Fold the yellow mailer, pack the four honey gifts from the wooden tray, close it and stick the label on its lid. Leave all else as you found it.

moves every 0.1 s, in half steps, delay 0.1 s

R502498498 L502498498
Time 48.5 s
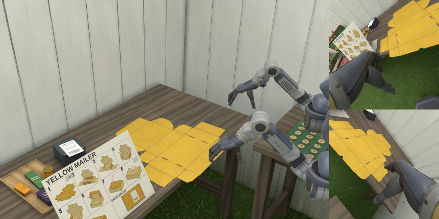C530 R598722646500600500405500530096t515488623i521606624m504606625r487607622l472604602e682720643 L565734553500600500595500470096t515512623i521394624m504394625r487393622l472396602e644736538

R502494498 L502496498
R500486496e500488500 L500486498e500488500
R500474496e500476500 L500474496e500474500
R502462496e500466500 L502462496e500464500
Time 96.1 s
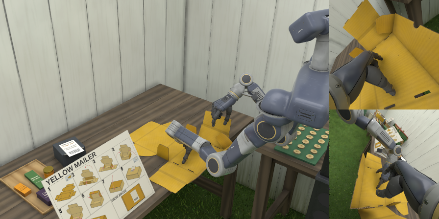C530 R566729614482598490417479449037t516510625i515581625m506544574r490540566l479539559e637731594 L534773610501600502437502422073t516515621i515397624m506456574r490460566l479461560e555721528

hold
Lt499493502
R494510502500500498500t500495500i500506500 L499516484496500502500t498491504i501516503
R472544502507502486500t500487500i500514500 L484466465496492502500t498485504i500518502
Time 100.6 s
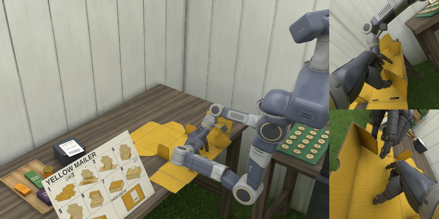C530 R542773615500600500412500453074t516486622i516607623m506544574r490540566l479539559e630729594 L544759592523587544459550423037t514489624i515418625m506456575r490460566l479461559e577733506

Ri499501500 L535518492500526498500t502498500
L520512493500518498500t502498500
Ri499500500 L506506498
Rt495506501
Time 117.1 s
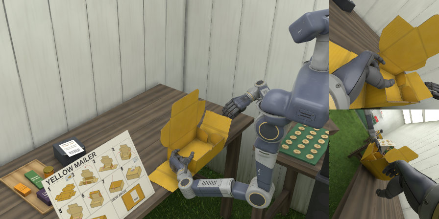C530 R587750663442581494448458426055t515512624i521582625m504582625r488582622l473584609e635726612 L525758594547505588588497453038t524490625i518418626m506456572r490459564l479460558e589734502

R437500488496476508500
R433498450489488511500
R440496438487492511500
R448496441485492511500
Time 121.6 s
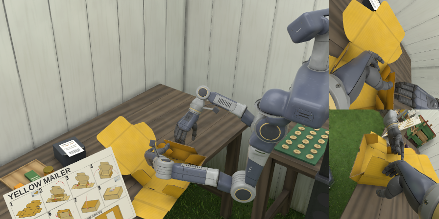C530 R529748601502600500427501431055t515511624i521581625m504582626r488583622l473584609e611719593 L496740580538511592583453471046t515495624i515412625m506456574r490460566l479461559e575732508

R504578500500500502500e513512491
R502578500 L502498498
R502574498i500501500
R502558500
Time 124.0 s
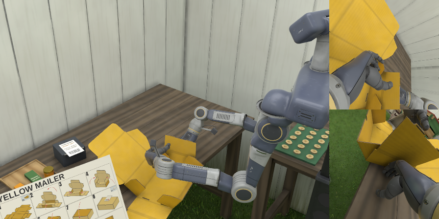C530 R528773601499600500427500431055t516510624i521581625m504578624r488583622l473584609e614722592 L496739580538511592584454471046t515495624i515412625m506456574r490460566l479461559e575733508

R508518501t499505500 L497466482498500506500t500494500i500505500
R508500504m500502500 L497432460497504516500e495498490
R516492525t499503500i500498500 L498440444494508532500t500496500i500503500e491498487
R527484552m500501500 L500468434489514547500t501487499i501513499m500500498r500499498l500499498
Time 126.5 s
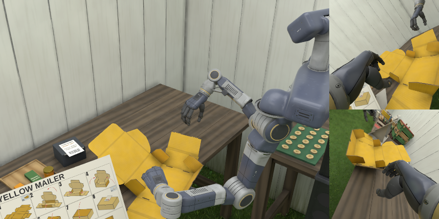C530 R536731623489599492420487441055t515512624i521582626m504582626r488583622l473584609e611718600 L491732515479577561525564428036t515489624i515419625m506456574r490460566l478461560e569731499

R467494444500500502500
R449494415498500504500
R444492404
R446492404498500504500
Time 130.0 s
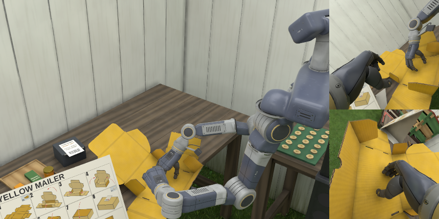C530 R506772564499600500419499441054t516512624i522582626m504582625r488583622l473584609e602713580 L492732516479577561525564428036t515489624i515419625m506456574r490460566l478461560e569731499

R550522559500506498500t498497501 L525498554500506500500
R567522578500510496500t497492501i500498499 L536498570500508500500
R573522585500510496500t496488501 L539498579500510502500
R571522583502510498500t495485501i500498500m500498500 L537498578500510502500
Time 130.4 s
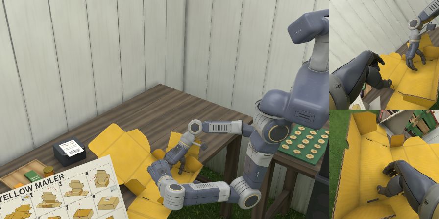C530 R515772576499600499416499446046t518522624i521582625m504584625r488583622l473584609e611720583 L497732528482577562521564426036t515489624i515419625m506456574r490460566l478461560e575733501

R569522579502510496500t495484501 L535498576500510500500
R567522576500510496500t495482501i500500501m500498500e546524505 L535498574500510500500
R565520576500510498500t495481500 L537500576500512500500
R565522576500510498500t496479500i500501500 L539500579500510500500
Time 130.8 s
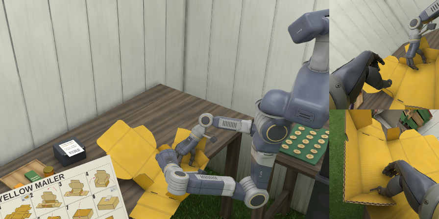C530 R527772592499600500412499453046t516520624i521581626m504581625r488583622l473584609e622726585 L505732545487577563515564425036t515489624i515419625m506456574r490460566l478461560e582734503

R567522576500510498500t496479500i500502500 L539498579500510500500
R565522574500508496500t496478500i500503500m500501500 L537498575500510500500
R554522560500506496500t496480499 L528498560502508500500
R539522543500506498500t497481499 L519498541
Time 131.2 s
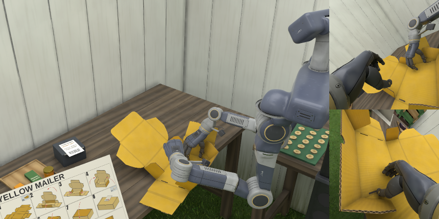C530 R539772607500600500409500459053t515512625i521581625m504581625r488583622l473584609e629730587 L513732561492577563510564424036t515489624i515419625m506456574r490460566l478461560e587734502

R527522524 L511498521500502500500
Rt500496500i500499500m500499500
Rt501509499i500495500m500497500
R514522505t502520497i500490499m500494499 L502500502
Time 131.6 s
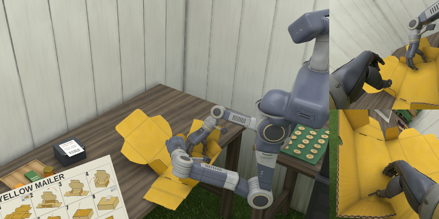C530 R541772611500600501408500461056t515510625i521581625m504581625r488583622l473584609e631730588 L515732565493577564508564424036t515489624i515419625m506456574r490460566l478461560e588734502

R512518503t502522497i500488499 L504502494500496500500
R506506500t501515498i499491499m500498500 L514512461494480498500
R496492494t501508499i499489499m500498500r500489500l500490500 L527522424486462495500
R485482483t501502500i500494500m500499501 L536524408484454495500
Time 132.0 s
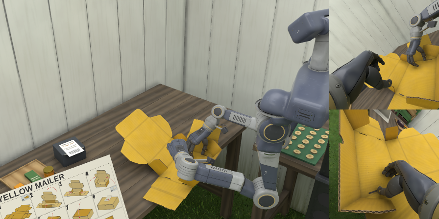C530 R542772611500600500408500461038t515523623i521575625m504576625r488582622l473584609e631730588 L517734559488579560517561423036t515489624i515419625m506456574r490460566l478461560e593734502

R478478473502498500500t500489502i500506501m500503501r500499500l499500500 L536528406484454495500
R469486452500488500500t500487502i500511501m500507501r500508500l500508500 L529544416486462495500
R467496446500482500500t500491500 L518546441490474497500
R482498471m500503500 L508526474
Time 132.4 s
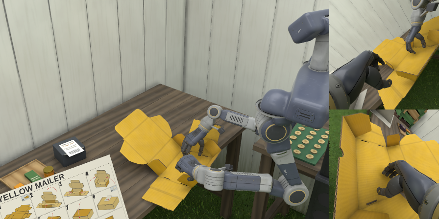C530 R536769603500600500410500456050t515514625i521580626m504580626r488580622l472583609e628729588 L523743540474585545544552427036t515489624i515419625m506456574r490460566l478461560e617729501

R496500494 L502508496498498500500
Rt500499500
hold
R502498498 L504500498
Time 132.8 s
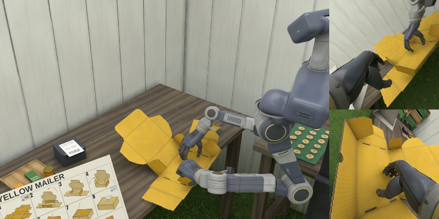C530 R534769601500600500411501453055t515512624i521582626m504582626r488582622l473584609e626728587 L523745538473586543546551427036t515489624i515419625m506456574r490460566l478461560e621727501

R489500477500492500500 L503534488500498500500
R471502450500480500500 L502582476498494500500
R475508454500482502500 L495606478
R489516479 L489604491
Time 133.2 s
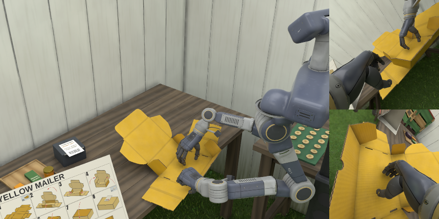C530 R532769596500600500415501447055t515512624i521582626m504582626r488582622l473584609e623727587 L523753536472586542547550428036t515489624i515419625m506456574r490460566l478461560e622727501

R500520496 L490574501
R502518502 L498534504
R504514502 L502508502
R506514502 L502502500
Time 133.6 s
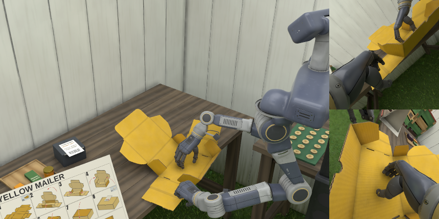C530 R529772593499600500417499445055t515511624i521582625m504581625r488582622l473584609e623727587 L521770535472586542547550428036t515489624i515419625m506456574r490460566l478461560e620728501

R506514502500500498500
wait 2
Rm499501500
L502498500
Ri501500500 L504496500
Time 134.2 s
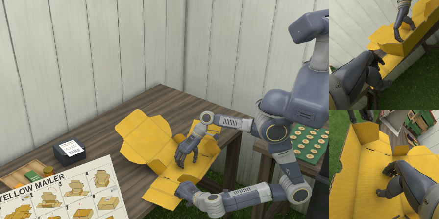C530 R530772593499600500417499444055t515512624i521582625m504582625r488582622l473584609e622727587 L521770535472586542547550428036t515489624i515419625m506456574r490460566l478461560e620728501

Rt499500501
hold
R506514500i500499500
Rt498500500
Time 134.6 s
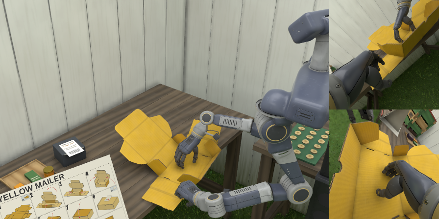C530 R529772593500600500417500445055t516512625i522582625m503582625r488582622l473584609e622727587 L522770535472586542548550428036t515489624i515419625m506456574r490460566l478461560e620728501

L498500502
Rm501500501 L481500509
L465500518500502498500
R506514500500504500500 L463500518500506498500
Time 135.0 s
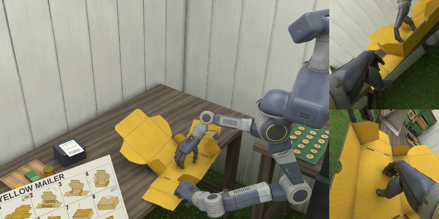C530 R529772593500600500417500445055t516512625i521582625m503582625r488582622l473584609e622727587 L520770535472586542547550428036t515489624i515419625m506456574r490460566l478461560e618728501

R506514500500508500500 L469500512500508500500
R506514500500510498500t498501500i499500500 L473500508500510500500
R508514499498512498500 L473498508500512500500t499498500
R508514499498512498500 L473498508500514500500t498497500
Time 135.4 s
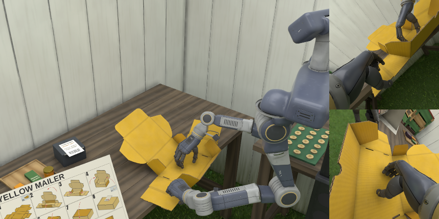C530 R529772593499600501414500449055t514512624i521581625m504582625r488582622l473584609e623727587 L513770539475587543544550425038t517491624i515419625m506456574r490460566l478461560e609732501

R508514499500512498500 L473498508500514502500
R510516497500512498500t502500500 L478498507500512502500t497496500
R510516497498510498500 L484498505500508500500t497495500
Rt504499500m501499500 L492498503500504500500t497495500
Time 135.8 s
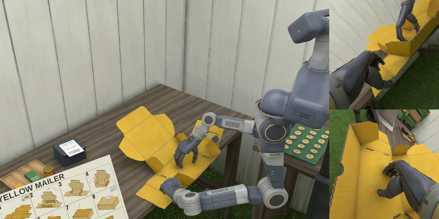C530 R529772593499600501409499458054t512513624i520581625m504583626r488582622l473584609e625728586 L507770540480587546536550421038t517490624i515419625m506456574r490460566l478461560e599734502

L500492502t497496500
R510520499t505498501 L514460493
R510526499i501500500m500499500 L527428490500504500500t497496500
R512532499t506499501 L525432516500522500500t500499500
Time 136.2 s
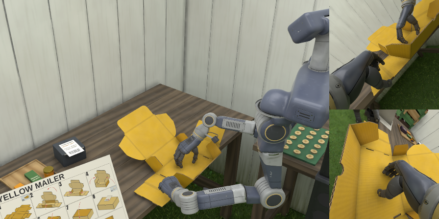C530 R529772593499600500408499460054t512512624i520581625m505582625r488582622l473584609e625728585 L507766540480587546534550420034t514487624i515419625m506456574r490460566l478461560e598734502

R514538499t506499501i501501500 L515456549500540500500t502502500
Rt507499501 L507488573500556500500
R512538499498500498500i500501500 L507510579500560500500
Rt508498501 L505512554500542500500
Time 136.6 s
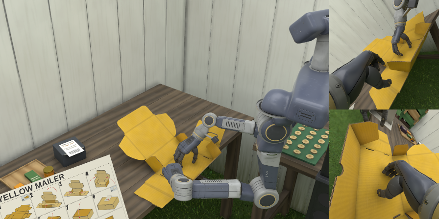C530 R528772593499600501408499460054t512512624i521581625m505582625r488582622l473584609e625728586 L511756547490587549517550415034t514487624i515419625m506456574r490460566l478461560e589734503

Rt508499501 L502506524500518500500
R516538499t508500501 L501502508500506500500
Rt509500501i499503501m499501501
hold
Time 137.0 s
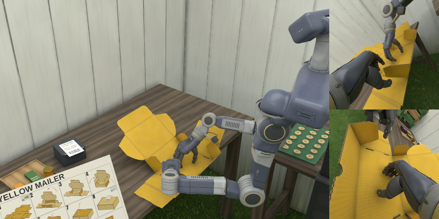C530 R528772593499600501409500459054t513511624i522581625m505581625r488582622l473584609e624728586 L513758556503587550494550414035t515488624i515419625m506456574r490460566l478461560e580734504

hold
Rt510500500m499501500
Ri499503500
hold
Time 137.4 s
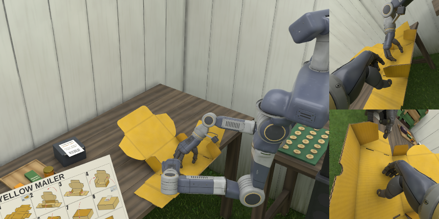C530 R528772593499600501409499459054t513512624i521581626m504581625r488582622l473584609e625728586 L513758556503587550494550414035t515488624i515419625m506456574r490460566l478461560e580734504

Rt511500501i499504500m500501500
L498502502
hold
Rt511500501
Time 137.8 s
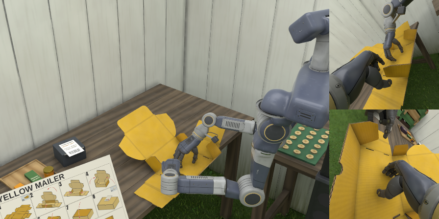C530 R528772594499600501409499459055t514512624i521582625m504582625r488582622l473584609e625728586 L512758556503587550494550414035t515488624i515419625m506456574r490460566l478461560e580734504

L500500504
L499504522500494498500
Rt511499501 L499506544
Rt512499501i499502500m501501500 L518502557500516500500
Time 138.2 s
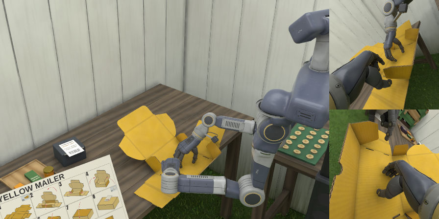C530 R528772594499600501409499459055t514512624i521582625m504582625r488582622l473584609e624728586 L512759560503587550496550413035t515488624i515419625m506456574r490460566l478461560e580734504

L540496559500542502500
L557496546500552500500
Rm500500501 L568500530502552500500
L569506514502548500500
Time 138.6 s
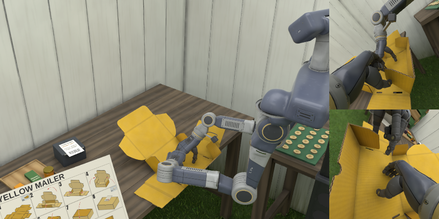C530 R528772594499600501409500459056t515512625i521583625m505582625r488582622l473584609e624728586 L522758571517587547471550419036t515488624i515419625m506456574r490460566l478461560e575733506

Ri499501500 L562510500500542500500
L549512491500532498500
L535512490500524498500
Rt511500500 L518508493500514500500
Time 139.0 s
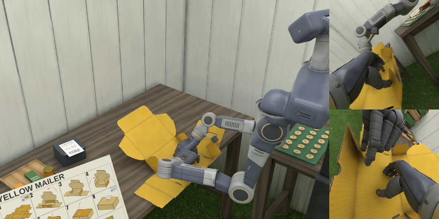C530 R528772594499600501409500459056t515511625i520583625m505582625r488582622l473584609e624728586 L535761570530586541449551431035t514488624i515419625m506456574r490460566l478461560e573732507

Ri501499500m499500500
hold
hold
Rt510501501 L490442501498486500500t502507500i500493500
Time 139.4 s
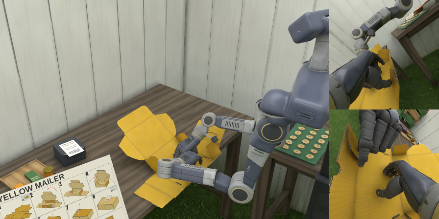C530 R528772594499600501409500459056t516511624i520583625m504582625r488582622l473584609e624728586 L537761570531586539446550433035t514488624i515419625m506456574r490460566l478461560e573732507

Ri501498501 L476388500496472500500t502509500
L457388489490452503500t501507500
Ri501497500 L435412482480436499500t500501500
L425444483482432475500t499499500
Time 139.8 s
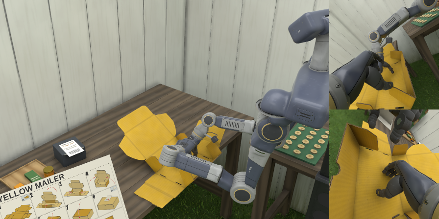C530 R528772594499600501408499460056t516512625i521583626m504582625r488582622l473584609e624728586 L529742568519589541466545417047t516496624i515412625m506456574r490460566l478461560e574733507

L426474491489434451500
Rt509500500i500497500 L434492500496440434500
L443498506503448426500
Rt509501500 L451502509509454422500
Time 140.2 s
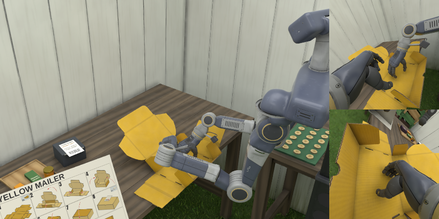C530 R528772594499600501408500460055t516511624i521582625m504581625r488582622l473584609e624728586 L514736567534582546525539411046t515495624i515412625m506456574r490460566l478461560e571732508

L455504509511454423500
Rm501501500 L459506509511456423500
L461508512513456421500
L463508514511456421500
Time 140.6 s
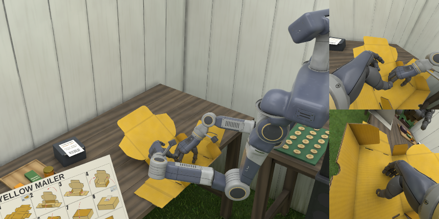C530 R528772594499600501408499460056t516511624i521582625m504582625r488582622l473584609e624728586 L506735570554554564566520427046t515495624i515412625m506456574r490460566l478461560e568731509

Rt508502501 L467512518507458420500
Ri499497500 L474518532497462422500
L481524543489468425500
L490516533489480451500
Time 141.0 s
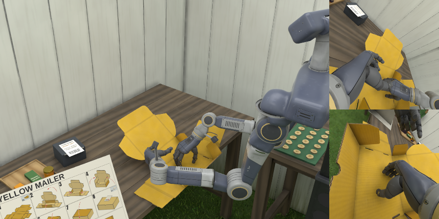C530 R528772594499600501408500460056t515511624i521582625m505582625r488582622l473584609e624728586 L498737576551515585584469455046t515495624i515412625m506456574r490460566l478461560e570731510

Ri500497500m499500500 L497508518491492479500
hold
L500500502
Rm500499500
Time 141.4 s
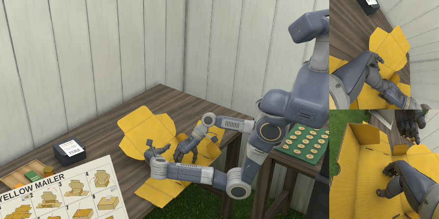C530 R528772594499600501409500460056t515511624i521582625m504582625r488582622l473584609e624728586 L497739580548511587580454462046t515495624i515412625m506456574r490460566l478461560e570731511

hold
Rt508503500
hold
L502500500
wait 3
L492522507
L483544515500502502500
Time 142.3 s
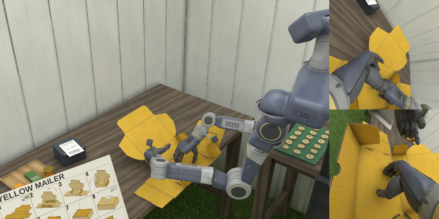C530 R528772594499600501409499460056t515511624i521582625m504582625r488582622l473584609e624728586 L497739580548511587580454462046t515495624i515412625m506456574r490460566l478461560e570731511

Ri501496501 L479548519498502496500
Ri501496500m501500501 L481542515493500490500
Rt508504501 L498534502
Rt508504501 L515524487498498500500
